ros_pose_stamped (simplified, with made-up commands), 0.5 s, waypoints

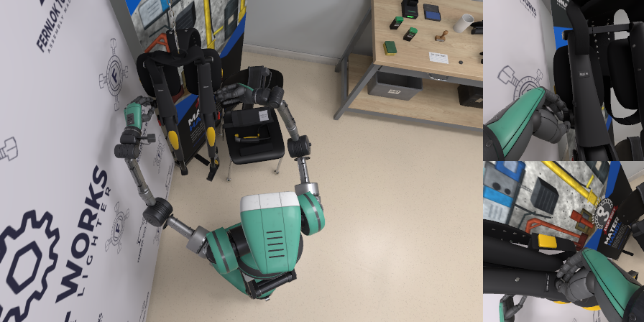R 587 -2 1406, 13 99 -7, 82 -15 -55, 4, tips 14 37 124, 21 56 125, 4 56 124, -12 54 121, -28 53 109. L 635 262 1403, 49 -62 -61, -80 -4 -60, 10, tips 13 -34 123, 21 -63 126, 4 -56 123, -12 -55 121, -27 -57 110. Base. Camera -19 242 2409, 30 -20 -93, -39 -92 7
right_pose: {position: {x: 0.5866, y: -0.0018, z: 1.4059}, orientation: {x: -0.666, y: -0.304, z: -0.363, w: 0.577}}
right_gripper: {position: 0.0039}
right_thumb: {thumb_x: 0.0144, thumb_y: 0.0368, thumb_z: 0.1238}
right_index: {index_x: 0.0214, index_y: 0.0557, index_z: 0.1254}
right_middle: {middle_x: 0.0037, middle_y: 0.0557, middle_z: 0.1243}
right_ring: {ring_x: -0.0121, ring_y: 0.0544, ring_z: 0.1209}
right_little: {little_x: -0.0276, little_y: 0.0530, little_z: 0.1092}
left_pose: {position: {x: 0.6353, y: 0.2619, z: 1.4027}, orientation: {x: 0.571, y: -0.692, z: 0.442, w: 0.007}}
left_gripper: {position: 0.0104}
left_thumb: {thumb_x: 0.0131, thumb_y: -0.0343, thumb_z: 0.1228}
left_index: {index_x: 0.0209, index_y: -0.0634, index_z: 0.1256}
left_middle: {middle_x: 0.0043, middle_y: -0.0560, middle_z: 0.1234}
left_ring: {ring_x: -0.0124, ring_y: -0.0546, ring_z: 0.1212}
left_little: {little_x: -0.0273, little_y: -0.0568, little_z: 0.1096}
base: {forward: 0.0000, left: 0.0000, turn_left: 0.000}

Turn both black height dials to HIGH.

right_pose: {position: {x: 0.5893, y: 0.0001, z: 1.4027}, orientation: {x: -0.701, y: -0.185, z: -0.248, w: 0.642}}
right_gripper: {position: 0.0000}
right_thumb: {thumb_x: 0.0165, thumb_y: 0.0495, thumb_z: 0.1198}
right_index: {index_x: 0.0207, index_y: 0.0443, index_z: 0.1214}
right_middle: {middle_x: 0.0047, middle_y: 0.0525, middle_z: 0.1232}
right_ring: {ring_x: -0.0119, ring_y: 0.0529, ring_z: 0.1203}
right_little: {little_x: -0.0276, little_y: 0.0520, little_z: 0.1092}
left_pose: {position: {x: 0.6333, y: 0.2582, z: 1.4020}, orientation: {x: 0.480, y: -0.671, z: 0.557, w: -0.092}}
left_gripper: {position: 0.0001}
left_thumb: {thumb_x: 0.0182, thumb_y: -0.0580, thumb_z: 0.1128}
left_index: {index_x: 0.0202, index_y: -0.0445, index_z: 0.1192}
left_middle: {middle_x: 0.0046, middle_y: -0.0517, middle_z: 0.1217}
left_ring: {ring_x: -0.0123, ring_y: -0.0540, ring_z: 0.1212}
left_little: {little_x: -0.0272, little_y: -0.0563, little_z: 0.1096}
